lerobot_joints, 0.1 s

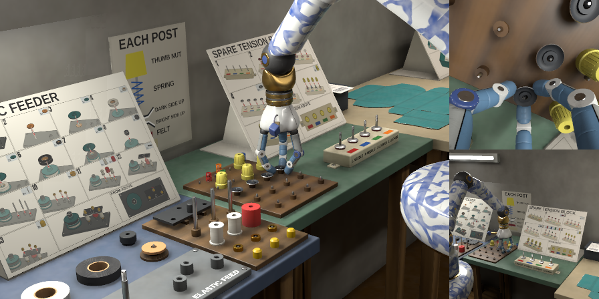R joints -6 46 -26 96 27 44 -18, 540 -111 26, -1 0 -100, 97 -26 -1, 23, tips 0 -19 147, 18 10 147, -16 9 147. Torso joints 520. Base. Camera -34 1266 582, 44 -84 -32, -89 -45 -4
{"j1.pos": -5.7, "j2.pos": 46.3, "j3.pos": -26.0, "j4.pos": 96.4, "j5.pos": 27.0, "j6.pos": 44.1, "j7.pos": -18.3, "grip.pos": 16, "thumb_x.pos": 0.0, "thumb_y.pos": -19.1, "thumb_z.pos": 146.7, "index_x.pos": 17.6, "index_y.pos": 10.0, "index_z.pos": 147.3, "middle_x.pos": -16.3, "middle_y.pos": 8.8, "middle_z.pos": 146.7, "t1.pos": 520.4, "forward.pos": 0.0, "left.pos": 0.0, "turn_left.pos": 0.0}

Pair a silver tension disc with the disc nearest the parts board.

{"j1.pos": -6.1, "j2.pos": 45.3, "j3.pos": -26.4, "j4.pos": 96.4, "j5.pos": 26.4, "j6.pos": 45.1, "j7.pos": -17.9, "grip.pos": 5, "thumb_x.pos": 0.0, "thumb_y.pos": -14.6, "thumb_z.pos": 145.2, "index_x.pos": 11.0, "index_y.pos": 6.4, "index_z.pos": 144.4, "middle_x.pos": -10.8, "middle_y.pos": 6.2, "middle_z.pos": 144.2, "t1.pos": 520.4, "forward.pos": 0.2, "left.pos": -0.1, "turn_left.pos": 0.0}
